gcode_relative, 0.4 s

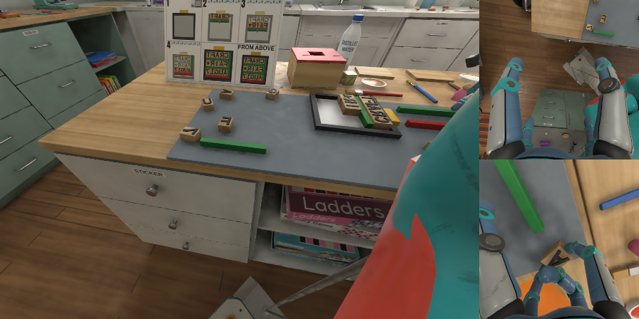R 26 -835 32, 0 1 -100, -49 -87 -1, 68, tips 0 -98 105, 20 0 125, 0 -17 79, -29 0 125. L 487 64 540, -1 0 -100, 0 -100 0, 126, tips 0 73 123, 73 0 123, 0 -73 123, -73 0 123. Base. Head -42 45. Camera 137 -54 274, 53 -47 -71, -67 -74 0

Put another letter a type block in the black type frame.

T1 G91 G1 X0.6 Y-0.2 Z4.1 A0.0 B0.0 C0.0 S67.8
